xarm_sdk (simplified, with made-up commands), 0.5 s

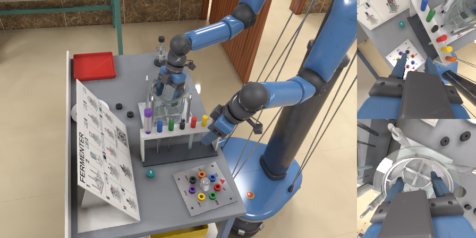R 545 7 124, 21 14 -97, 56 -83 0, 74. L 475 300 224, 33 -27 -91, -64 -77 0, 50. Base. Camera 772 900 959, -21 -66 -72, -97 23 7
right.set_servo_cartesian([544.5, 6.9, 124.5, -179.8, -14.7, 33.8])
right.set_gripper_position(667)
left.set_servo_cartesian([475.4, 300.1, 224.5, -179.9, -25.1, -40.0])
left.set_gripper_position(452)
base.move(0.0, 0.0, 0.0)

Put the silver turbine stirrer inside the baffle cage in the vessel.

right.set_servo_cartesian([535.3, 0.1, 168.3, -179.8, -14.7, 33.8])
right.set_gripper_position(432)
base.move(-0.1, 0.0, 0.0)
